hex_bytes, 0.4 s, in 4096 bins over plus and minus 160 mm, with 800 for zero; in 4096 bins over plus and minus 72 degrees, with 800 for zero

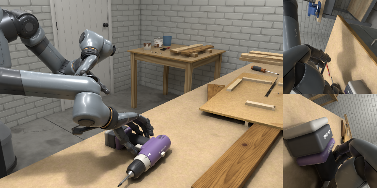R -6 419 712, 56 83 -5, 35 -18 92, 56, tips 19 12 125, 27 85 125, 6 86 125, -16 84 121. L -154 299 814, 52 77 -36, 55 2 84, 96, tips 17 13 122, 29 -106 123, 6 -107 125, -13 -41 67. Camera 448, 0 34 94, 100 0 0

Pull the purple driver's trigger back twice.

801802800800800800A6D81F8B57E47F77A07EE8007647FC80B7C38007FD7FF806800800800000800800800800800800800800800800800800
